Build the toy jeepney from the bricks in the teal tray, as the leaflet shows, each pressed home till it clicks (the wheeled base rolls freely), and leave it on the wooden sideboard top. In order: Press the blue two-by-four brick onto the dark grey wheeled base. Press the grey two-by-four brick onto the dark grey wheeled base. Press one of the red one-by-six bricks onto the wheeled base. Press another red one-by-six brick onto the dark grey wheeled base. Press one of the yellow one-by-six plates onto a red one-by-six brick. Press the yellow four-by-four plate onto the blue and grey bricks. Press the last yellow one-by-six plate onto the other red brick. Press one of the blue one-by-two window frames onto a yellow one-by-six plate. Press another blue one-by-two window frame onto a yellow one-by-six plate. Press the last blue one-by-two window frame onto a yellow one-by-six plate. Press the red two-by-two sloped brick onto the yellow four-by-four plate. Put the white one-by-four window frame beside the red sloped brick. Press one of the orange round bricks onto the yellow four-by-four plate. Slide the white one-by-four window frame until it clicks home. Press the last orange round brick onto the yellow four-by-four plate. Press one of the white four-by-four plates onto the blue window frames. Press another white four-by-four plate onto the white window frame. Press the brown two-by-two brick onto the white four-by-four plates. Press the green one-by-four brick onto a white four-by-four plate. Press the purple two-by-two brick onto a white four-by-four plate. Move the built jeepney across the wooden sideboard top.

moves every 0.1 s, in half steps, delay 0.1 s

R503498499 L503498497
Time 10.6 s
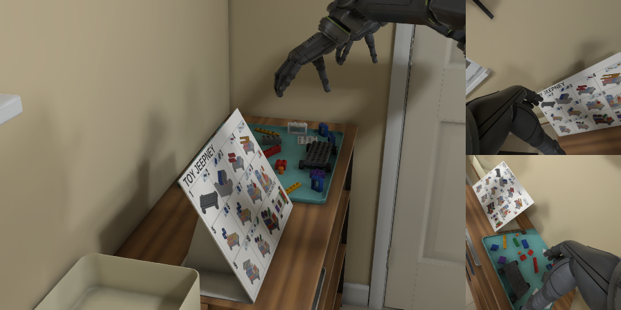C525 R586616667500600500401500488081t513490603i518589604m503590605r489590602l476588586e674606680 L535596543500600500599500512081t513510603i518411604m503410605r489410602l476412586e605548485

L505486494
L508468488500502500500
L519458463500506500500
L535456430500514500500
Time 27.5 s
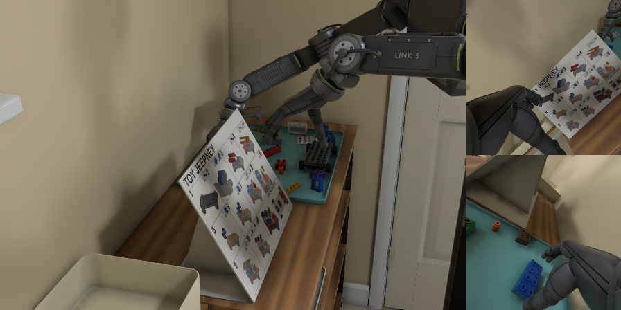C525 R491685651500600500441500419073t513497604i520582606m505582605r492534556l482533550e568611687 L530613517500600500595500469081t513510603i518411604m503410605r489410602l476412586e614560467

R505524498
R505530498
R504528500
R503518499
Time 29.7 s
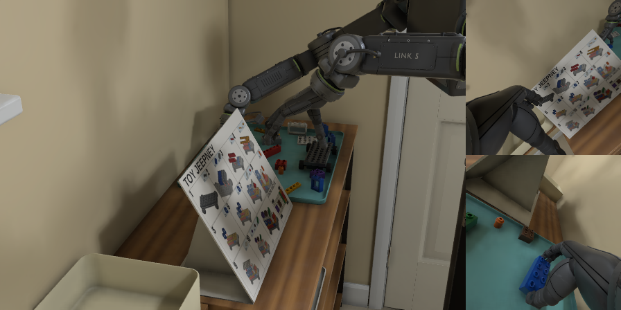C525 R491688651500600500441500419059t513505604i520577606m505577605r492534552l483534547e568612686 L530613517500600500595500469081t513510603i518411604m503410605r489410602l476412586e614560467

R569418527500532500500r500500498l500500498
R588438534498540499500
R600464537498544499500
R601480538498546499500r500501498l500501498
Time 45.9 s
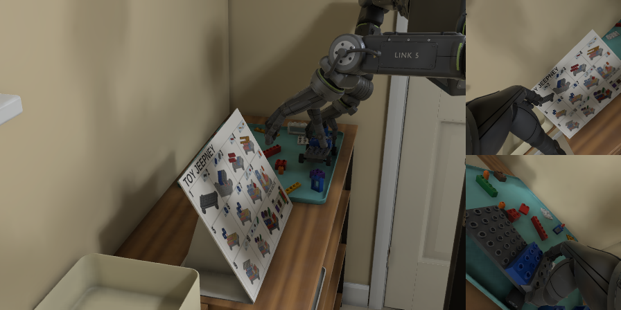C525 R567685687502600505403500524058t514505605i519576607m505575605r491536547l482535542e608581721 L530613517500600500595500469081t513510603i518411604m503410605r489410602l476412586e614560467

R500500496525500494500
R502500496528500493500
R502500496527500495500
R502500496525500494500
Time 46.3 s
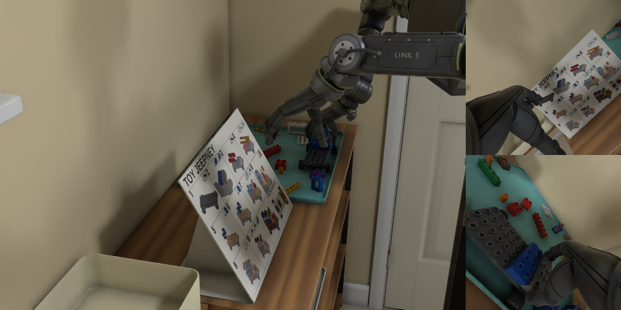C525 R567685687506598520403501524057t514505605i519576607m505575605r491536547l482535542e610586720 L530613517500600500595500469081t513510603i518411604m503410605r489410602l476412586e614560467

R502500496522500495500
R501500498518500495500
R501500498515500496500
R501500498510500498500
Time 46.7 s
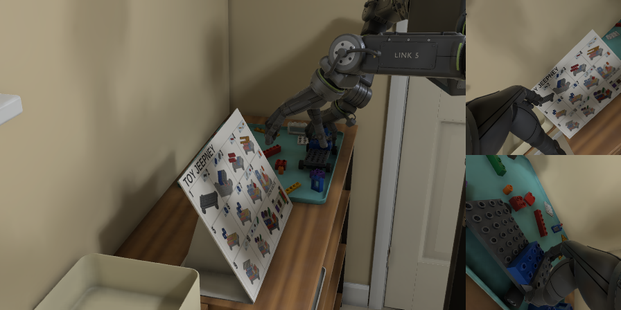C525 R567685687509594532403501524057t514505605i519576607m505575605r491536547l482535542e612592719 L530613517500600500595500469081t513510603i518411604m503410605r489410602l476412586e614560467

R500500500507500499500
R502500501
hold
hold
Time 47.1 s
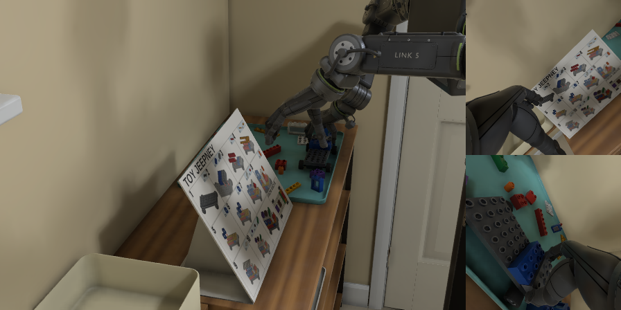C525 R567685687510593536403501524058t514505605i519576607m506575605r491536547l482535542e612595718 L530613517500600500595500469081t513510603i518411604m503410605r489410602l476412586e614560467

hold
Rt500522498i500493501m500488499
Rt499500500i500499500m500499500
Rt500499500i500501500m500501500
Rt500499500i500501500m500501500
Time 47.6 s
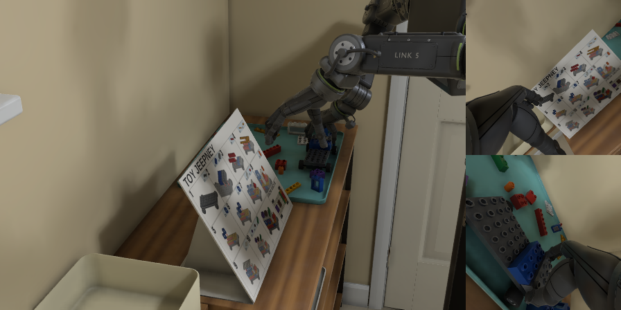C525 R567685687510593536403501524059t514504605i518577607m506576606r491536547l482535542e612595718 L530613517500600500595500469081t513510603i518411604m503410605r489410602l476412586e614560467

Rt500499500i500502500m500502500
R503500499t500499500i500502500m500503500
Rt499492499i501507499m500506500r500499503l500499503
Rt499493500i501509498m500504500
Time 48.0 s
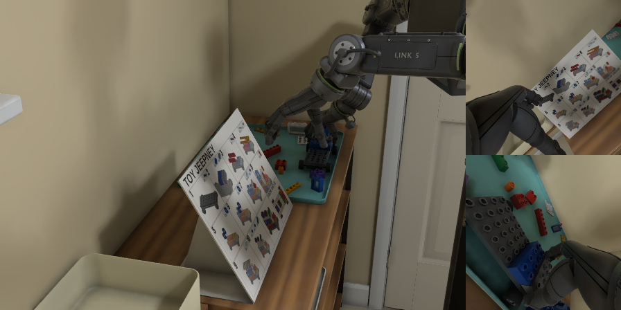C525 R567685687510593536403501524065t514502605i518580607m506578606r491536547l482535542e612595718 L530613517500600500595500469081t513510603i518411604m503410605r489410602l476412586e614560467

R502500501t499496500i501508498m499501500r500498506l501498505
Rt499501500i501504499r500500503l500500503
Ri500501500r500501503l500500502
R502496501i500499501r500500502l500500501
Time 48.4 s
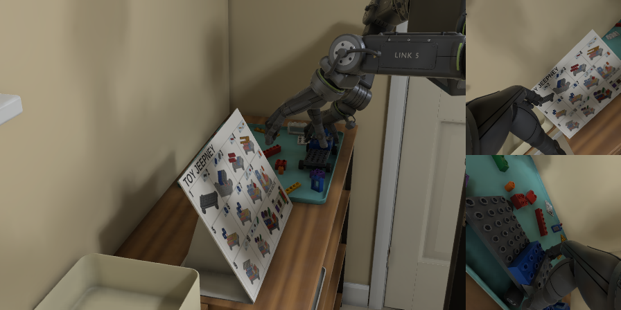C525 R567685687510593536403501524076t513496604i520589604m505581606r491534552l482533547e612595718 L530613517500600500595500469081t513510603i518411604m503410605r489410602l476412586e614560467

R502486501i500497501l500500501
R502470501i500497501l500500501
R500460500495500502500i500496500r500500501
R500460500484500506500i500496500r500500501
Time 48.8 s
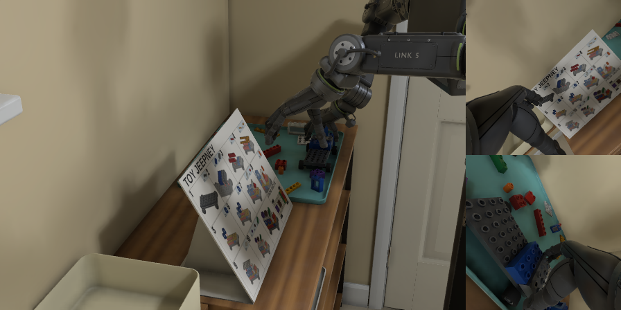C525 R567683687510593536403501524074t513497604i520586605m505581606r492535554l481534549e612593719 L530613517500600500595500469081t513510603i518411604m503410605r489410602l476412586e614560467

R500470500472500507500i500496500l501500501
R499482497465500510500r500499501
R499490497463500509500
R500494500463500509500l500499501
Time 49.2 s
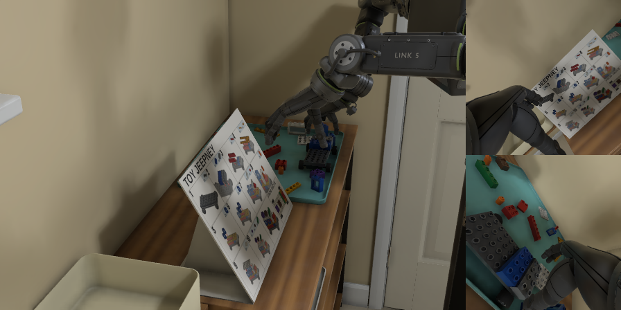C525 R567677687506597523403500524071t513497604i520581605m505581606r492534555l482534549e608581721 L530613517500600500595500469081t513510603i518411604m503410605r489410602l476412586e614560467

R503498503468500507500
R503498503475500506500
R504500502485500504500
hold
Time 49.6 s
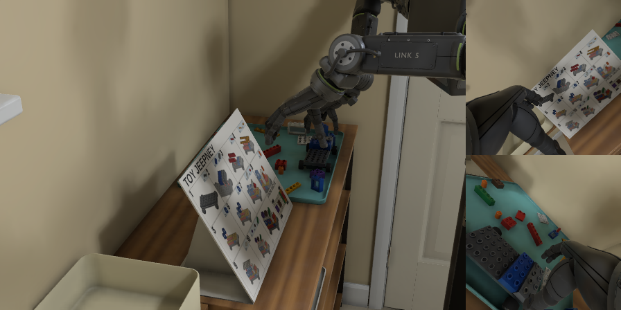C525 R566677686501600503403500524071t513497604i520581606m505581606r492534556l482533550e605573721 L530613517500600500595500469081t513510603i518411604m503410605r489410602l476412586e614560467

R503498499497500501500
R502498501
hold
hold
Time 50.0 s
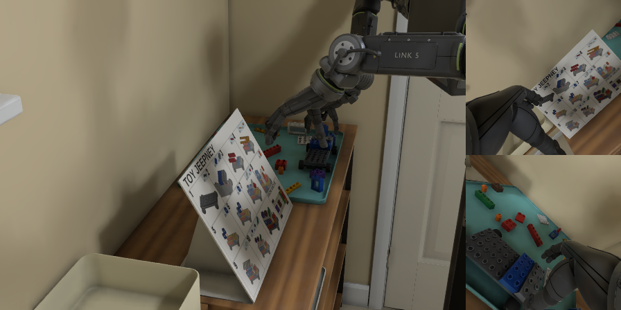C525 R566677686500600500403500524071t513497604i520581606m505581606r492534556l482533550e604571721 L530613517500600500595500469081t513510603i518411604m503410605r489410602l476412586e614560467

Rt500506500i500496500m500496500
hold
Rt500506500i500496500m500496500
Rt500506500i500496500m500495500
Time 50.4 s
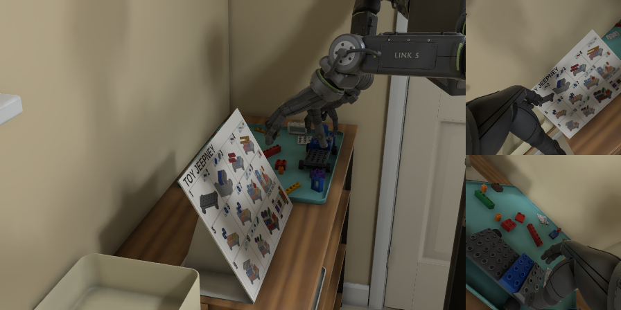C525 R566677686500600500403500524063t513502604i520577606m505578606r492534556l482533550e604571721 L530613517500600500595500469081t513510603i518411604m503410605r489410602l476412586e614560467

Rt500506500i500496500
Rt500506500i500496500m500495500
Rt500505500i500496500m500495500
Rt500505500i500496500m500495500
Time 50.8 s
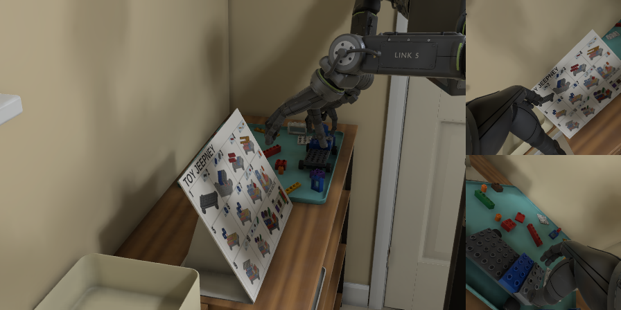C525 R566677686500600500403500524051t513509604i519573606m505572606r492534556l482533550e604571721 L530613517500600500595500469081t513510603i518411604m503410605r489410602l476412586e614560467

Rt500504500i500496500m500495500
Rt500504500i500496500m501495500
Rt500504500i500496500m501495500
Ri500495500m500494500
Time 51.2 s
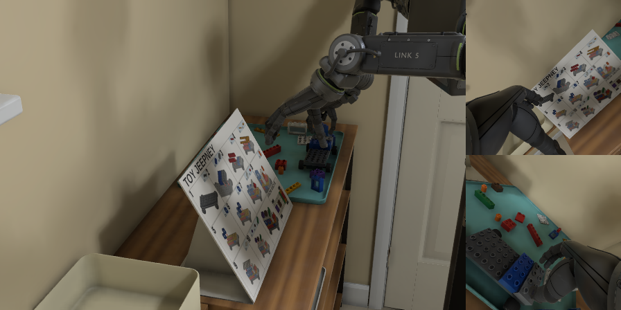C525 R566677686500600500403500524040t513514604i519568606m505566606r492534556l482533550e604571721 L530613517500600500595500469081t513510603i518411604m503410605r489410602l476412586e614560467

Rt500503500i500495500m500494500
Rt500503500i500495500m500494500
Rt500504500i500494500m500494500
Ri500494500m500494500
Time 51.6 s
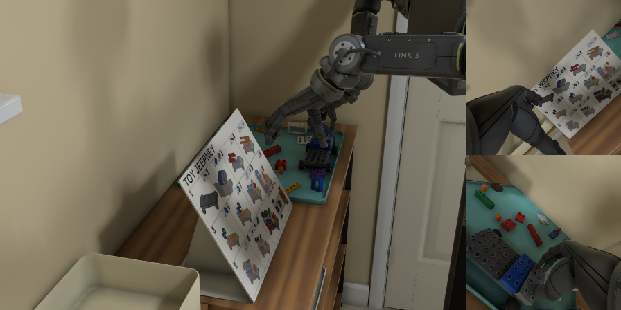C525 R566677686500600500403500524030t513518604i519562606m505559606r492534556l482533550e604571721 L530613517500600500595500469081t513510603i518411604m503410605r489410602l476412586e614560467

Rt500504500i500494500m500494500
Rt500504500i500494500m500494500
Rt500504500i500494500m500494500
Rt500504500i500494500
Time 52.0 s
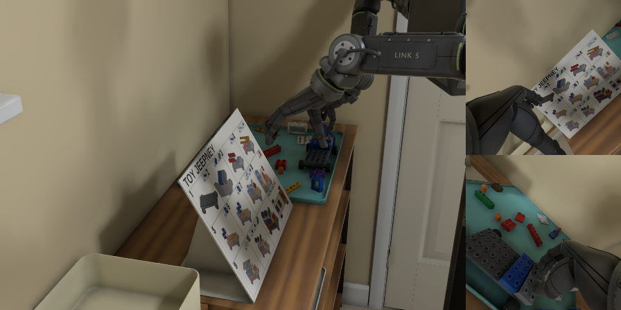C525 R566677686500600500403500524018t513522604i519554606m505551606r492534556l482533550e604571721 L530613517500600500595500469081t513510603i518411604m503410605r489410602l476412586e614560467

Rt500504500i500494499m500497499
Rt500504500
Rt500505500i500498500
Rt500505500
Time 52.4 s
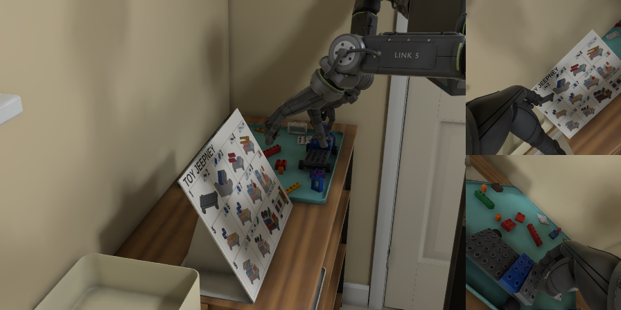C525 R566677686500600500403500524008t513527604i519547605m505547605r492534556l482533550e604571721 L530613517500600500595500469081t513510603i518411604m503410605r489410602l476412586e614560467

Rt500502500m500499500
Rt500508497i500496498m500496498r500500499l501500499
Rt500503499i500498499m500499500
Rt500500501i500501501m500501501r500501500
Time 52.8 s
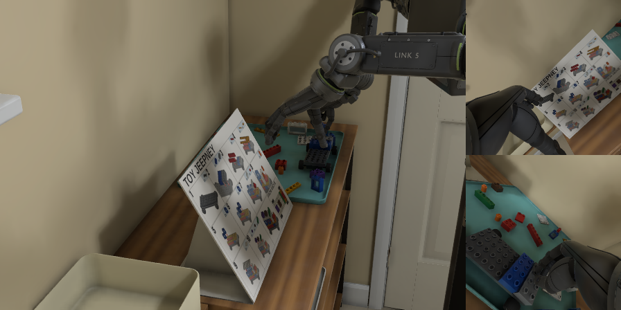C525 R566677686500600500403500524000t513533603i520545604m505545604r492534555l482533550e604571721 L530613517500600500595500469081t513510603i518411604m503410605r489410602l476412586e614560467

Ri500502501r500500501
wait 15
R503502499
R503510499
R503514499
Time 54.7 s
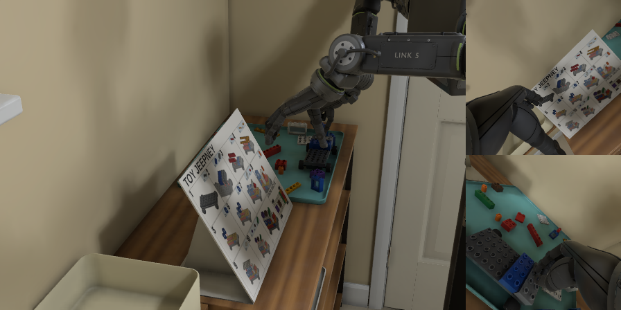C525 R566677686500600500403500524003t513531605i520547605m505547605r492534556l483533550e604572721 L530613517500600500595500469081t513510603i518411604m503410605r489410602l476412586e614560467

R503516499
R502514501
R502514501
R502520501
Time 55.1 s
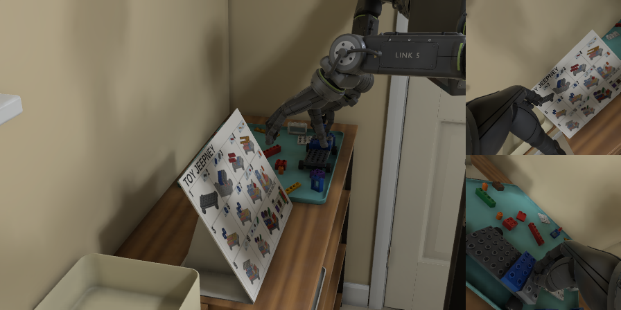C525 R567679686500600500403500524002t513532605i520547605m505547605r492534556l483533550e606574721 L530613516500600500595500469081t513510603i518411604m503410605r489410602l476412586e614560467

R501524503
R503524503t499500499m500501500
R502528505t499499500
R501530507
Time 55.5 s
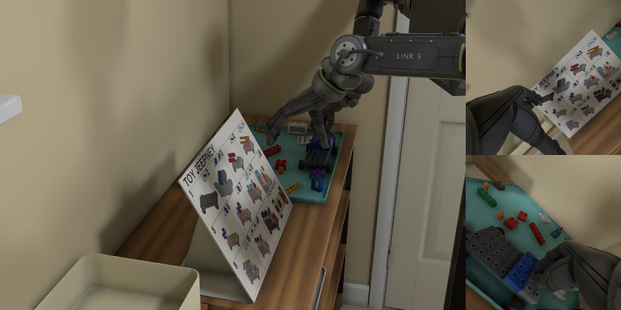C525 R567680685500600500403500524002t513532604i519547605m505546605r492534556l483533550e606575721 L531613516500600500595500469081t513510603i518411604m503410605r489410602l476412586e613560467

R501532507
R501526507i501501501
R501518507t500502500i500499500m500499500r500500499
R501510507t501508498i499496499m500496499r500500498l500500499
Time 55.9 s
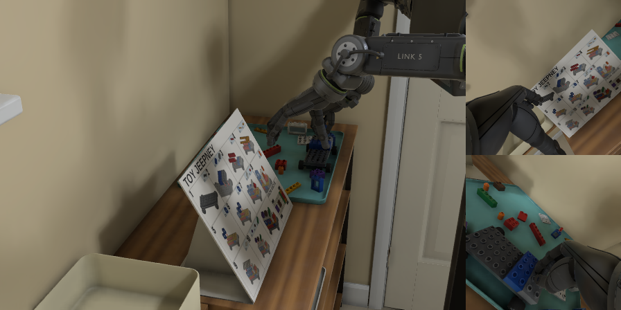C525 R567680685499600500403500524002t513532604i520546605m505546605r492534556l483533550e606576721 L531613516500600500595500469081t513510603i518411604m503410605r489410602l476412586e613560467

R501500507t501513495i499494497m499494497r500500497l500500498
R502492505t501511496i499495498m499496498
R502482501t500504499i500499500m500499500r500500497l501500498
R504480500t500494502i501503501m501504502r500500502l500500502
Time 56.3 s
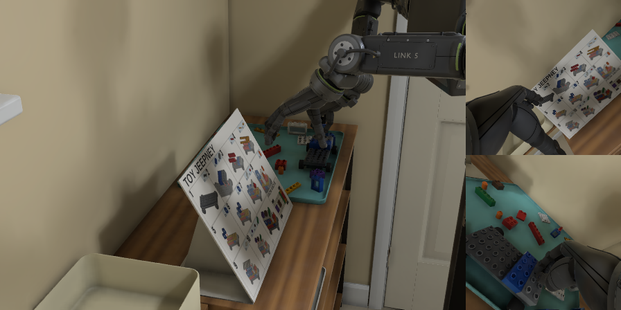C525 R566679686500600500403500524000t513537602i519544604m505543603r492533553l482533548e606574721 L530613517500600500595500469081t513510603i518411604m503410605r489410602l476412586e614560467

R503486499r500500502l500500502
R503494499
Rr500500501l500500501
hold
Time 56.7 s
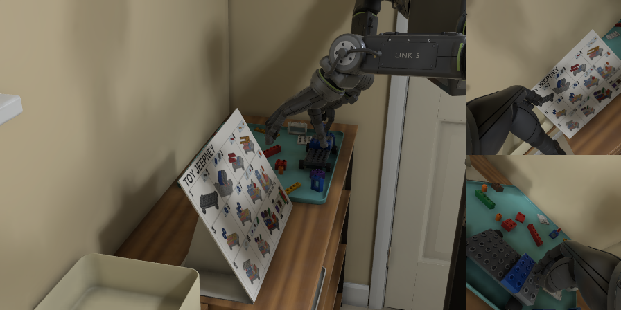C525 R567677686500600500403500524002t513532604i520547605m506547605r492533555l482533549e604572721 L530613517500600500595500469081t513510603i518411604m503410605r489410602l476412586e614560467

R500494500t500496500i500504500m500504500
R497480503500504500500t500490500i500510500m500510500
R487466505497512501500t500490500i500510500m500510500
R470462513495522502500
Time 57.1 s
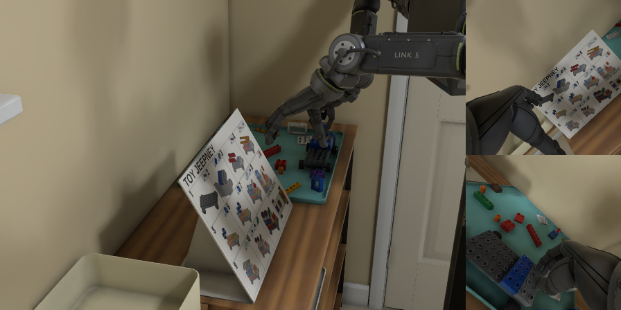C525 R566675687500600500403500526015t513526604i520553605m506553605r492533555l482533550e604570721 L530613517500600500595500469081t513510603i518411604m503410605r489410602l476412586e614560467

R454468518492532503500
R443476522491540505500
R440484525491542505500t500499500
R440490525491544505500
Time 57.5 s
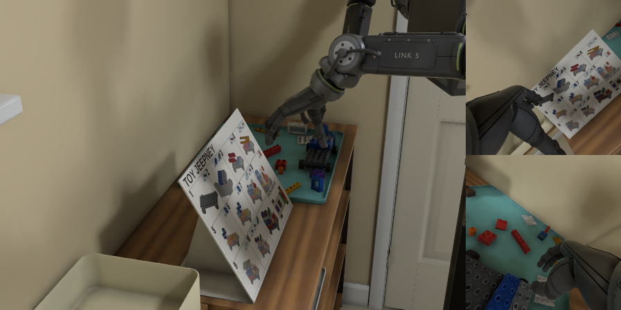C525 R557670690497600495410500545024t513521604i520558605m506558605r492533555l482533550e602566721 L530613517500600500595500469081t513510603i518411604m503410605r489410602l476412586e614560467

R440494525491544505500
R439496522492544507500
R439498522494542508500
R439498522494542508500
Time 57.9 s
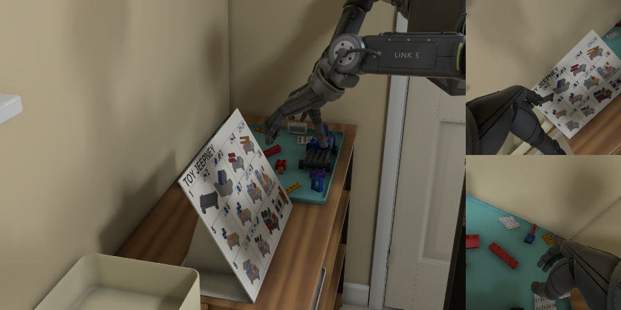C525 R546669694492599491426500567024t513521604i520558605m506558605r492533555l482533550e603571721 L530613517500600500595500469081t513510603i518411604m503410605r489410602l476412586e614560467

R438498524494542508500
R439498522493544510500
R441500523495544511500
R441500523495544511500
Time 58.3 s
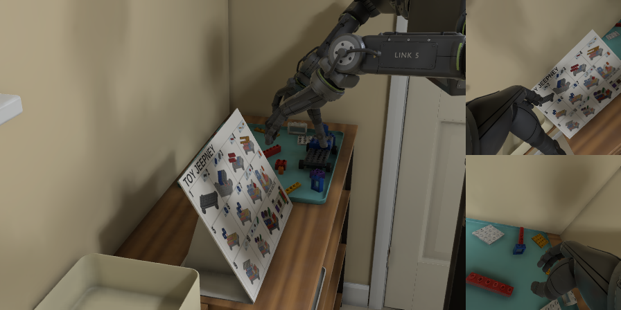C525 R534669698485598490446500584024t513521604i520558605m506558605r492533555l482533550e605582720 L530613517500600500595500469081t513510603i518411604m503410605r489410602l476412586e614560467

R441500523496542509500
R440498521498542510500
R440498521499544511500
R440498521499544511500
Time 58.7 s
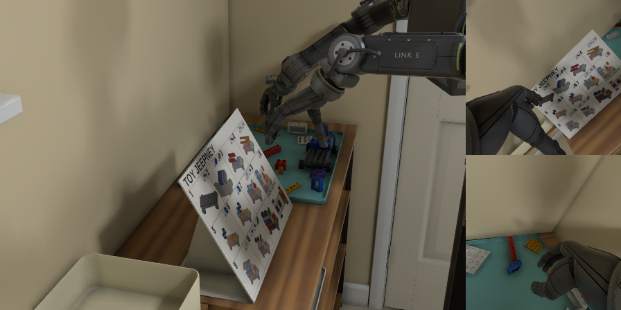C525 R523669703477597492470501595024t513521604i520558605m506558605r492533555l482533550e604596716 L530613517500600500595500469081t513510603i518411604m503410605r489410602l476412586e614560467

R438500520499544513500e456558457
R439502518499542511500e432520466
R439504518501542512500e413486473
R439506522501544512500e407472472
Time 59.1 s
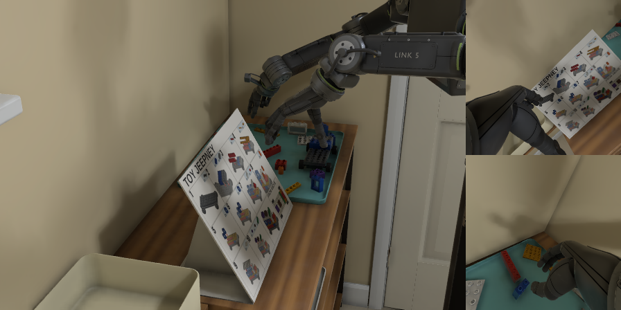C525 R512669706470595498497501600024t513521604i520558605m506558605r492533555l482533550e596606710 L530613517500600500595500469081t513510603i518411604m503410605r489410602l476412586e614560467

R440510525503544512500e412482461
R440520525503544512500e420506445
R442532521504540511500e425528428
R449552516502536510500e429542414
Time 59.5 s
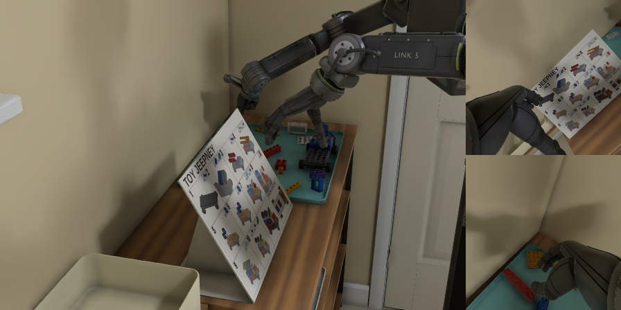C525 R500672711464593509524500597024t513521604i520558605m506558605r492533555l482533550e580603703 L530613517500600500595500469081t513510603i518411604m503410605r489410602l476412586e614560467

R462564511503530508500
R480564506502520505500
R493550501
R502528501
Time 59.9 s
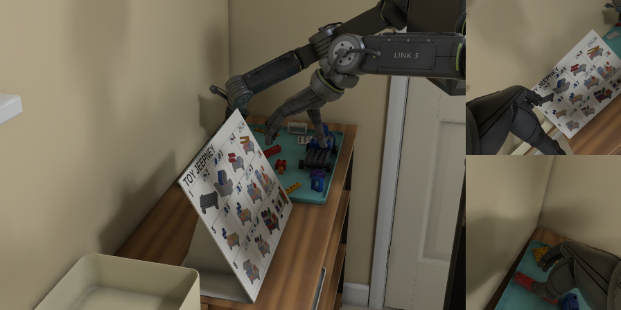C525 R493683714463592516540501592024t513521604i520558605m506558605r492533555l482533550e569610689 L530613517500600500595500469081t513510603i518411604m503410605r489410602l476412586e614560467

R504512500
hold
hold
hold
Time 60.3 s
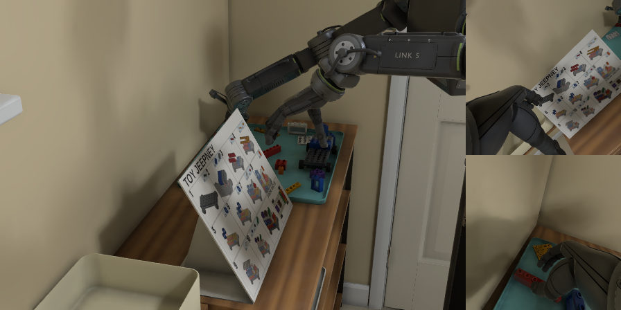C525 R493685714463591516540500592024t513521604i520558605m506558605r492533555l482533550e568612685 L530613517500600500595500469081t513510603i518411604m503410605r489410602l476412586e614560467

R506514496
R510528493503502499500
R508534493
R505530498
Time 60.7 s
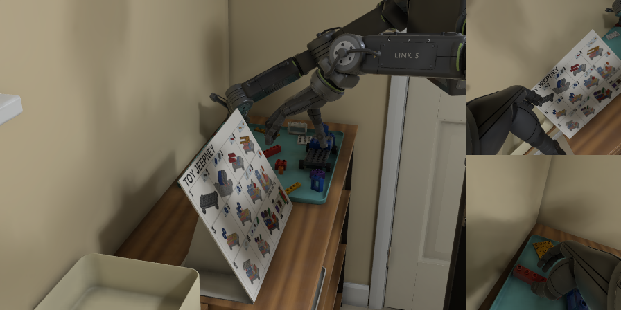C525 R494689713463591517541500591024t513521604i520558605m506558605r492533555l482533550e567613684 L530613517500600500595500469081t513510603i518411604m503410605r489410602l476412586e614560467

R503520499
hold
hold
hold
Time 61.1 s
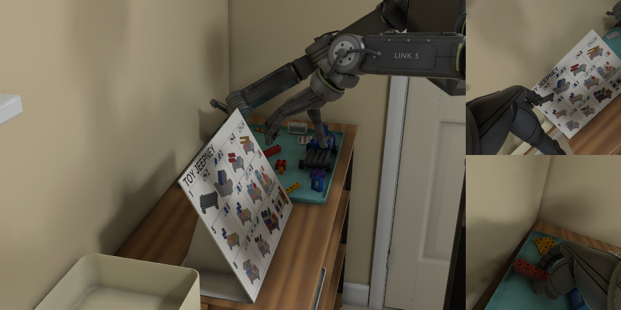C525 R494692713463591517541499591024t513521604i520558605m506558605r492533555l482533550e566615679 L530613517500600500595500469081t513510603i518411604m503410605r489410602l476412586e614560467

Rt500503500i500498500m500497500
Rt500505500i500496500m500495500
Rm500495500
Rt500504500i500496500m500495500
Rt500504500i500496500m500495500
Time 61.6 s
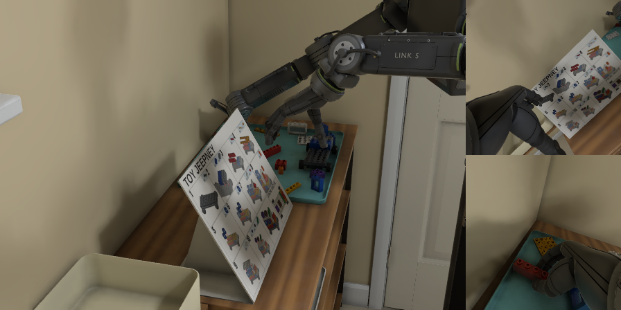C525 R494692713463591517541499591016t513525604i520554605m506553605r492533555l482533550e565615679 L530613517500600500595500469081t513510603i518411604m503410605r489410602l476412586e614560467

Rt500504500i500496500m500495500
Rt500499500i500496500m500500499
Rt500503499i499499500m499498499
Rt500508498i499498499m499496498r500501499l500500499
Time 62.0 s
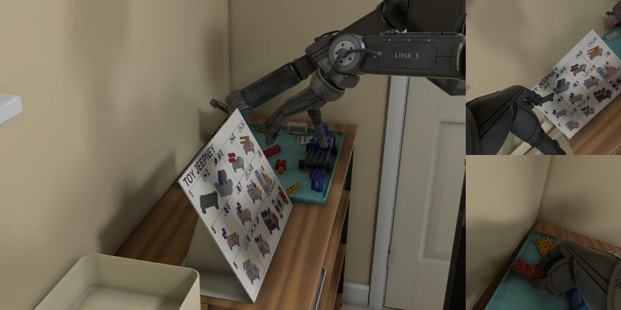C525 R494692713463591517541499591014t513524605i520551606m506551606r492533555l482533550e565615679 L530613517500600500595500469081t513510603i518411604m503410605r489410602l476412586e614560467

Rt501513496i499497498m499494498r500500497l501500498
R504494500m500494498
R504480500500498500500i499496499l501500498
R504458500500496500500t500510497i499495499r500500498l500500498
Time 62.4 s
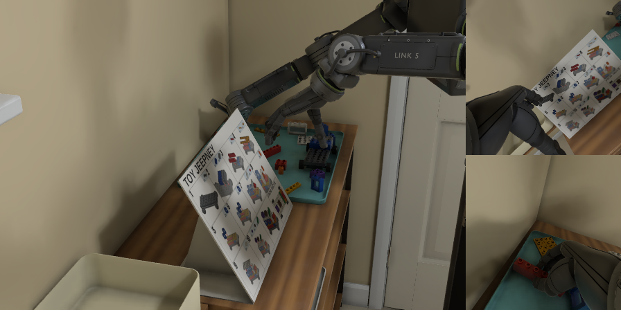C525 R494692713463591517541499591011t513527604i520552605m505551606r492533553l483533548e566615679 L530613517500600500595500469081t513510603i518411604m503410605r489410602l476412586e614560467

R511428494500490500500m500493497r500500498l500500498
R522406486499482502500e548456597
R537406477499472502500r500500498l500501498e555442605
R550422468498462499500e556436594
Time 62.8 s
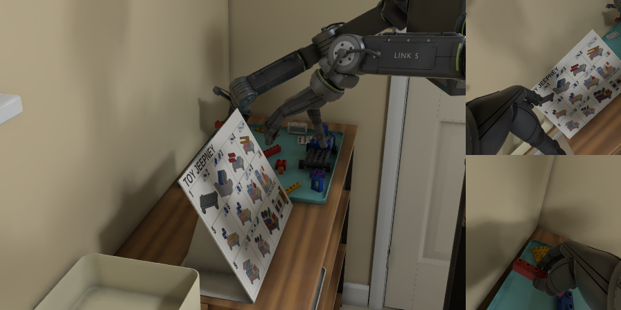C525 R496679711461591515534499594011t513527604i520551605m506550606r492533551l482533546e572610691 L530613517500600500595500469081t513510603i518411604m503410605r489410602l476412586e614560467

R558446461499458497500e552440577
R560462457499456497500r500501498l500501499e553450562
R560478457498456499500
R559488459498454499500
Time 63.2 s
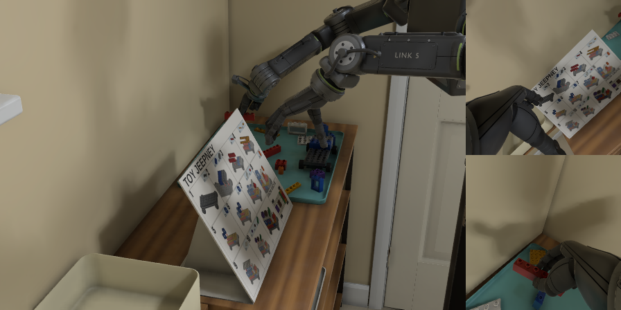C525 R505669704459591505509499600011t513527604i520551605m506550606r492534549l482534544e582600706 L530613517500600500595500469081t513510603i518411604m503410605r489410602l476412586e614560467

R558494461498454499500
R559498459498454499500r499501499l500501499
R559500459498456499500
R557500458498456499500
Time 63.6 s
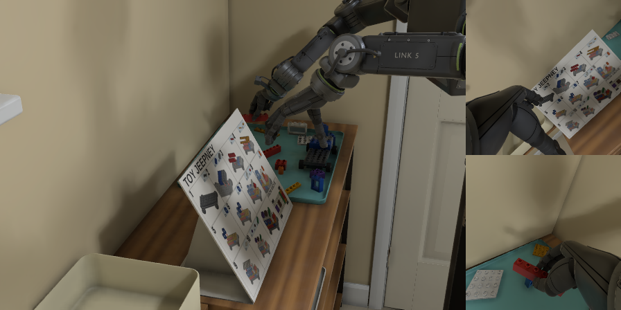C525 R515668696460591493482499598011t513527604i520551605m506550606r492535548l482535543e590593713 L530613517500600500595500469081t513510603i518411604m503410605r489410602l476412586e614560467

R556500460500454500500
R556500460500454500500
R557500458500454500500
R557498458498456499500
